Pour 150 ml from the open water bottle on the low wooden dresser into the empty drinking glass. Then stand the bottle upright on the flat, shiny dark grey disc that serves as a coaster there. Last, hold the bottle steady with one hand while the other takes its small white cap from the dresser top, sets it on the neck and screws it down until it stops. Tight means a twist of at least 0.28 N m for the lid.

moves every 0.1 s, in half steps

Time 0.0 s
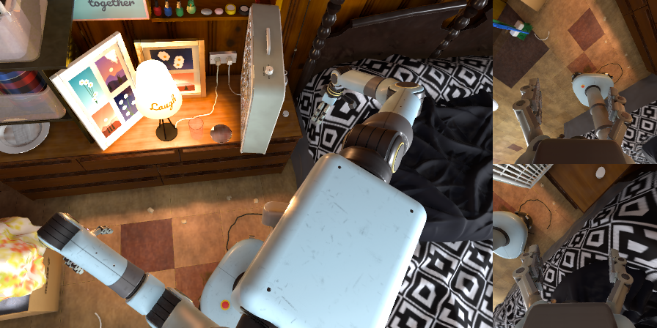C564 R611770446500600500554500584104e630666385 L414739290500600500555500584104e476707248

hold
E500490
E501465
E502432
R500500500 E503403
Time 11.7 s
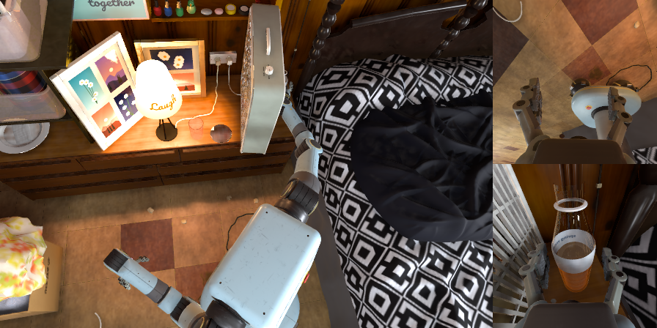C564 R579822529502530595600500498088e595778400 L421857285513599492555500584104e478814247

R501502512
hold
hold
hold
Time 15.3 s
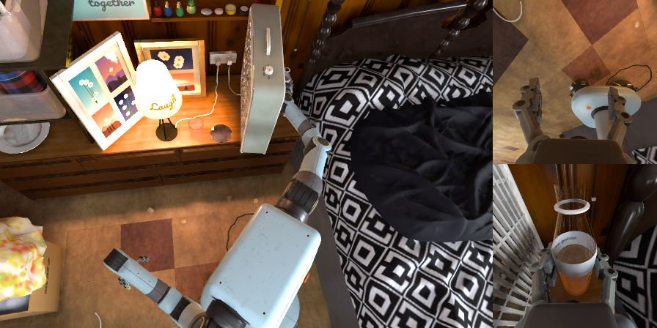C564 R581814526505529596600499495058e602773400 L421857285513599492555500584104e478814247

R553484449511522493500
R563480427519526492500
R564480413525528490500
R557484401527528490500
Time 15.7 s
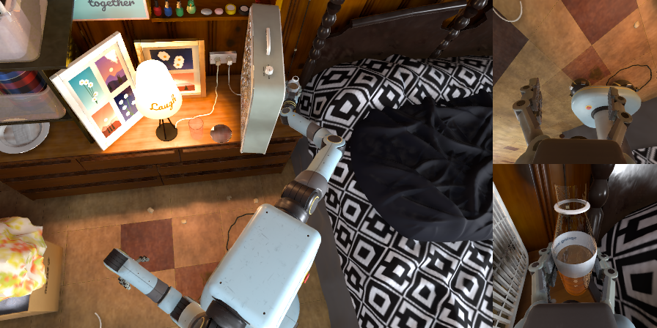C564 R593811511524516596597495477058e615763397 L421857285513599492555500584104e478814247

R550488392529528491500
R536492385527522490500
R525496382523518490500
R513498381519512492500
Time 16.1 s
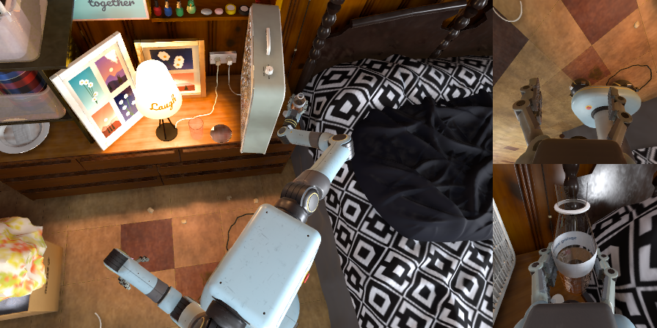C564 R599810488537498593593495463058e621757395 L421857285513599492555500584104e478814247

R505500380514508495500
R495502379
R487504380
R481508382498500502500
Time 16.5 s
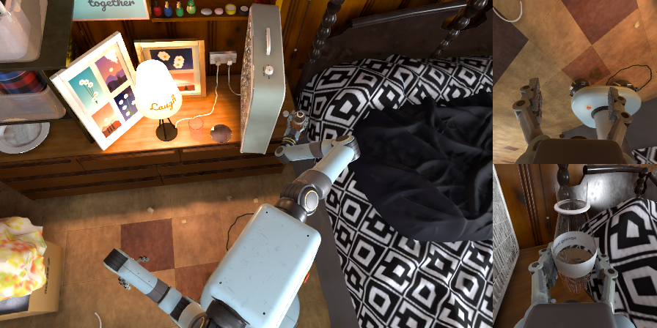C564 R598811464538494592592495462058e625755393 L421857285513599492555500584104e478814247

R476510383491498505500
R468512385487494507500
R466516386483494509500
R464518386481492508500
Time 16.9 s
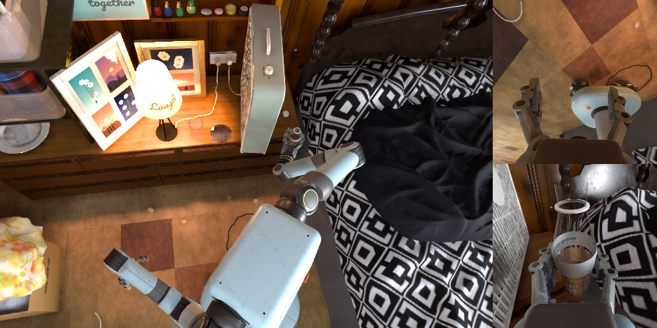C564 R591814441534506594594497466058e630757387 L421857285513599492555500584104e478814247

R458518388479490510500
R450520389477488510500
R441518394477484510500
R428516403479482508500
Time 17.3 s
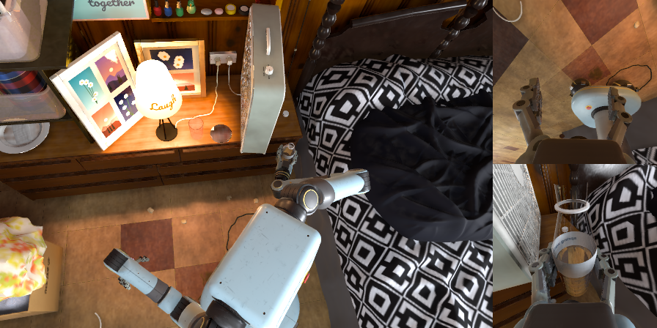C564 R581817419525522594597499475058e638770365 L421857285513599492555500584104e478814247

R416512412483480507500
R400508431488480505500
R388504450490478505500
R378500471494478503500
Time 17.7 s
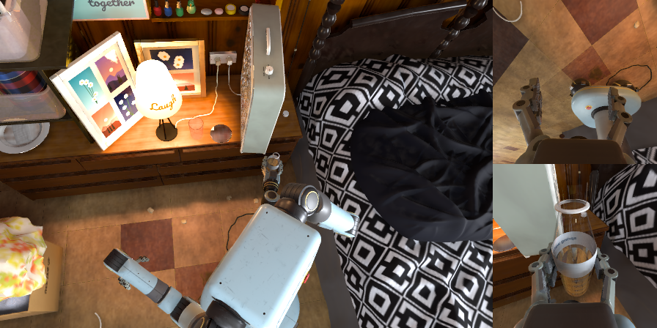C564 R561819406512531594599501487058e631792328 L421857285513599492555500584104e478814247

R373498483496480504500
R372494494496482502500
R371492504496484502500
R374490515498484502500
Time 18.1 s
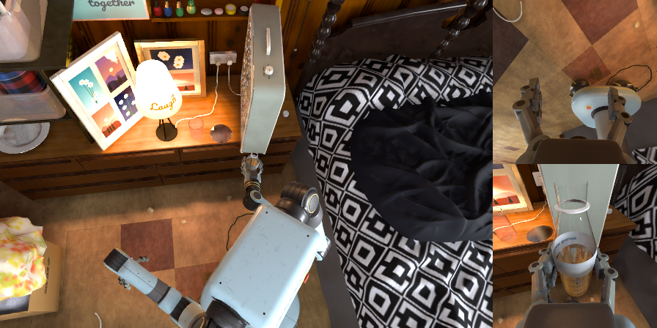C564 R536818406502533594600501497058e604808308 L421857285513599492555500584104e478814247

R375488523498486502500
R380486537498490498500
R387486550497494494500
R400484567497498490500
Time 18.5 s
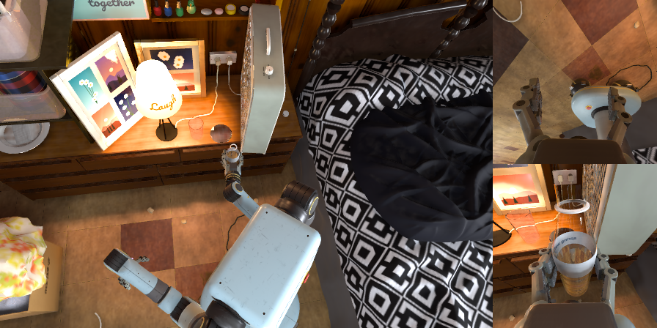C564 R514816414499535594600499502058e579816312 L421857285513599492555500584104e478814247

R412484580497500484500
R429484596496504478500
R442488603494506473500
R455492598491508467500
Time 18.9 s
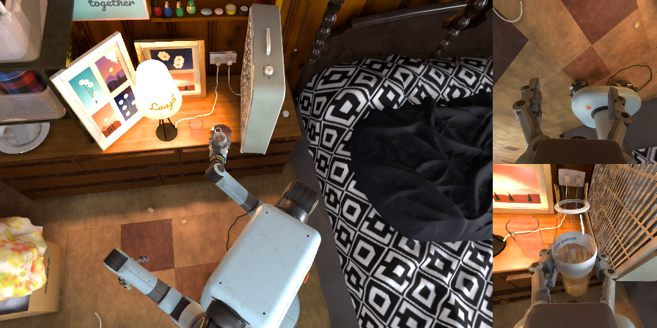C564 R501814433508537593598483498058e561819336 L421857285513599492555500584104e478814247

R464496585489506463500
R477496560485504463500
R485496535483502462500
R491498515483500462500
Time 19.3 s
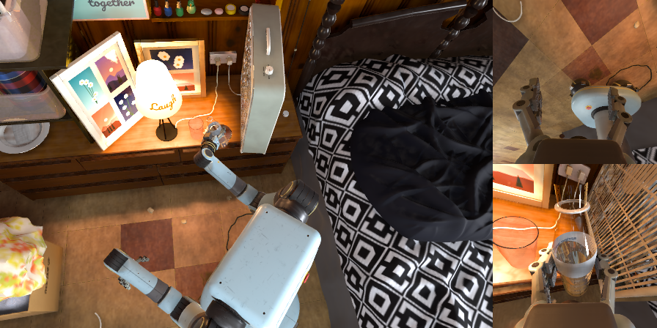C564 R496814444522542588590457498058e549815352 L421857285513599492555500584104e478814247

R493498505483500460500
R496502502483500462500
R498504500483500462500
R500508500483500462500
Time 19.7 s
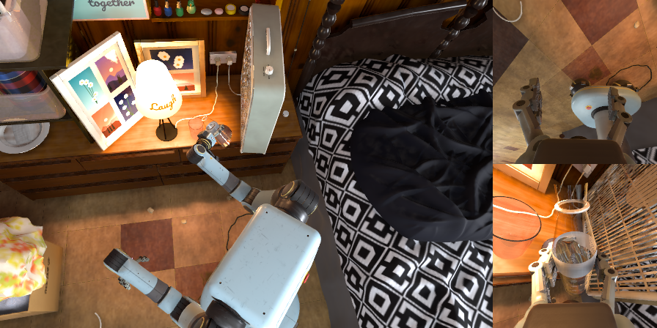C564 R496816445534544583575434504058e541812355 L421857285513599492555500584104e478814247

R502512498483500462500
R502514498485500465500
R502518496487500469500
R502512498490500477500
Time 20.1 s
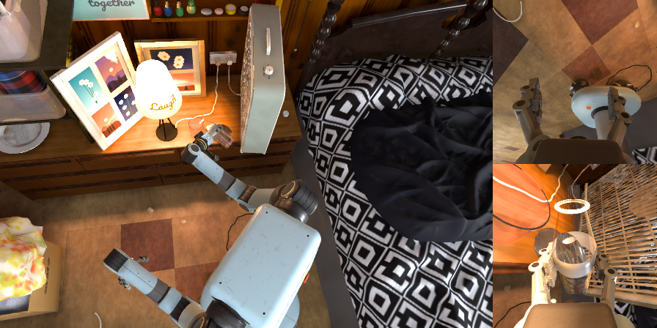C564 R496819445545543578558419512058e536809357 L421857285513599492555500584104e478814247

R502508498491500485500
hold
R500500498498500496500
hold
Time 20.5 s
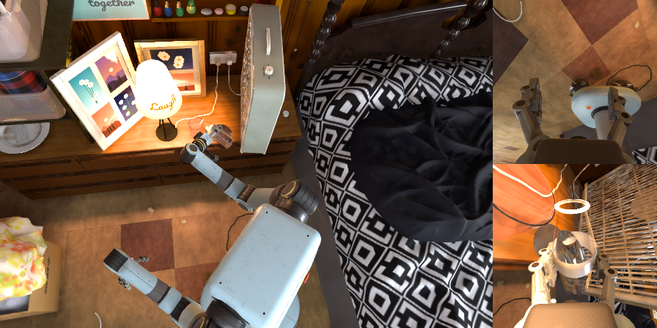C564 R496820445547543577554417514058e535809357 L421857285513599492555500584104e478814247

hold
hold
R502494500497500494500
R504492498493500485500
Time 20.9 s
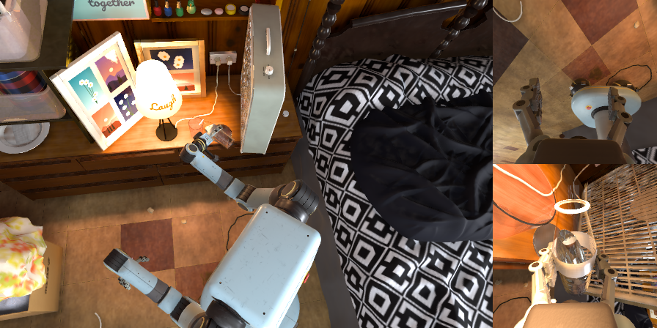C564 R496820445548543577551416515058e535809357 L421857285513599492555500584104e478814247

R506486499488500475500
R508484497487500467500
R506480499485500463500
R504480496485500465500
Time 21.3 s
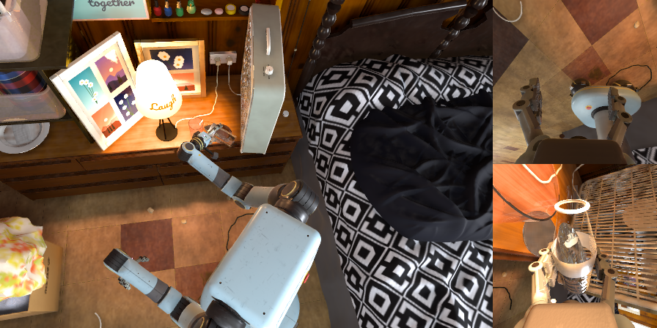C564 R498817444557538573531408523058e532807359 L421857285513599492555500584104e478814247

R502480498487500471500
R502484498490500477500
R502488500491500483500
R500490500495500488500
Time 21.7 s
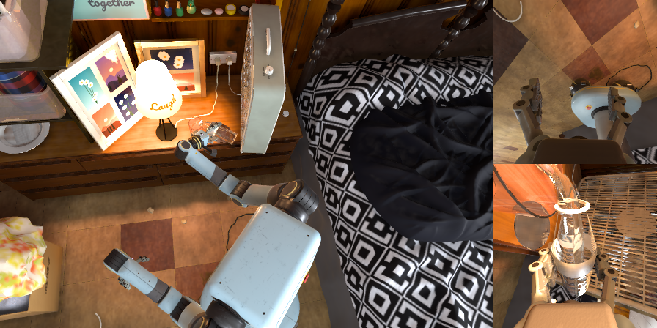C564 R498814444562534570517406530058e528804360 L421857285513599492555500584104e478814247

R500490500497500492500
R500492498497500494500
R500492500498500496500
R500494500498500496500
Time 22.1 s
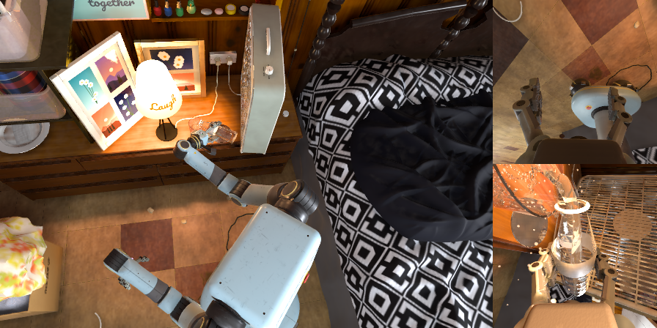C564 R498813444564532570513406531058e527804361 L421857285513599492555500584104e478814247

hold
hold
hold
hold
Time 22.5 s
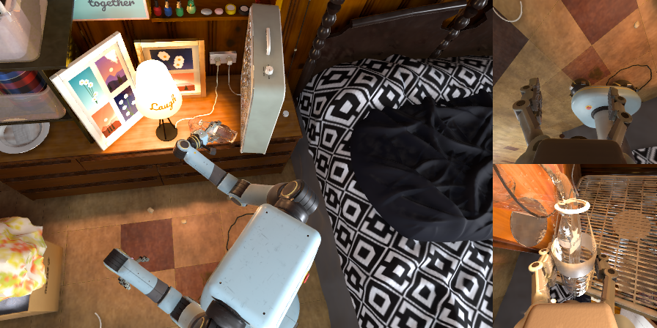C564 R498813444564532570512406532058e527803361 L421857285513599492555500584104e478814247

hold
hold
hold
hold
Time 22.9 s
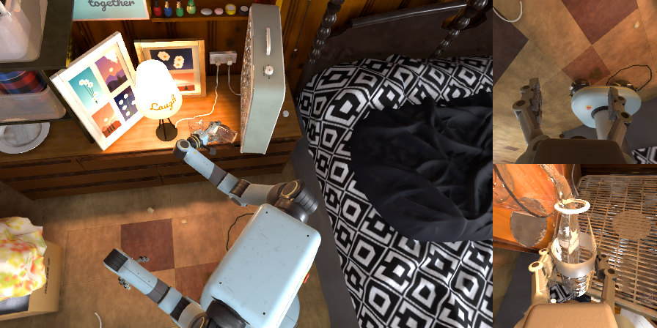C564 R498813444564532570512406532058e527803361 L421857285513599492555500584104e478814247

hold
hold
hold
hold
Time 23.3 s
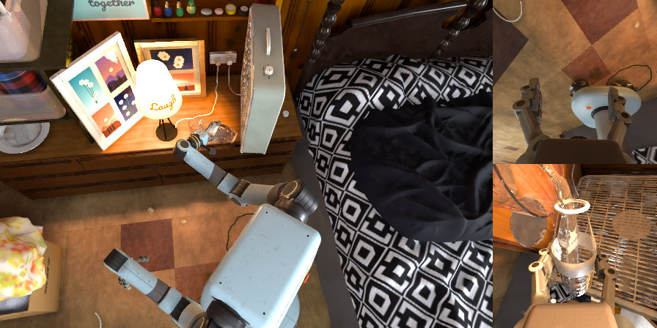C564 R498813444564532570512406532058e527803361 L421857285513599492555500584104e478814247

hold
hold
hold
hold
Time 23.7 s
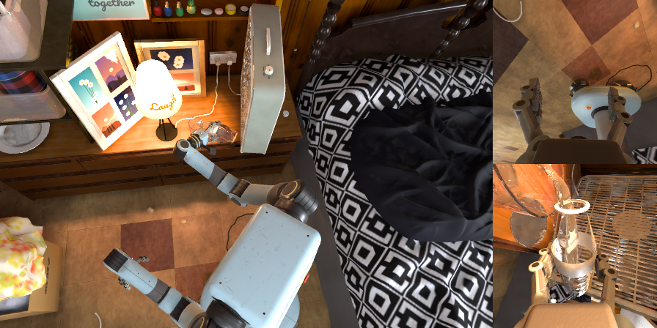C564 R498813444564532570512406532058e527803361 L421857285513599492555500584104e478814247

R502502498502500504500
R502506498505500509500
R502510498507500515500
R500508500507500517500
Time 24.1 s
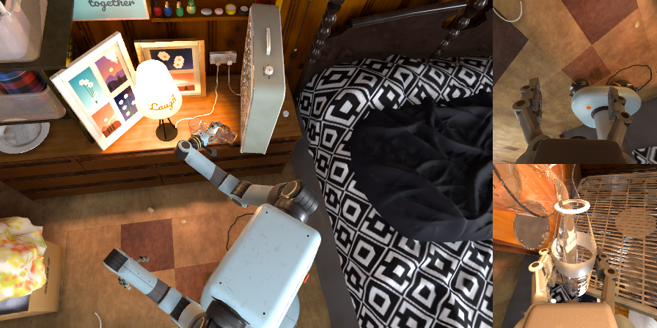C564 R498814444562534571519406529058e528804360 L421857285513599492555500584104e478814247

R500504500505500510500
hold
hold
hold
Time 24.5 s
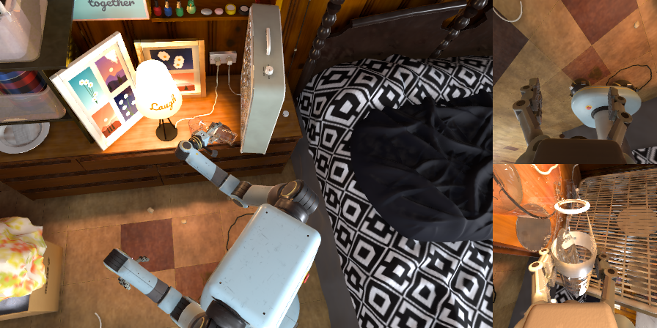C564 R498815444561535571522406527058e529805360 L421857285513599492555500584104e478814247

hold
hold
hold
hold
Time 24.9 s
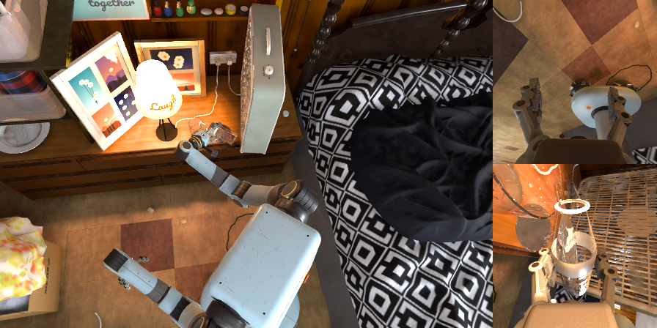C564 R498815444561535571522406527058e529805360 L421857285513599492555500584104e478814247

hold
hold
hold
hold
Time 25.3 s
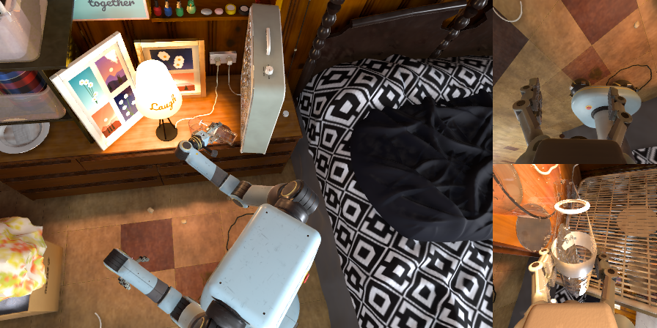C564 R498815444561535571522406527058e529805360 L421857285513599492555500584104e478814247

hold
hold
hold
hold
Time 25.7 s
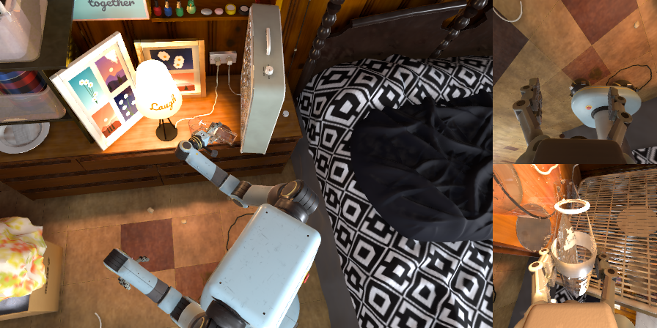C564 R498815444561535571522406527058e529805360 L421857285513599492555500584104e478814247

hold
hold
hold
hold
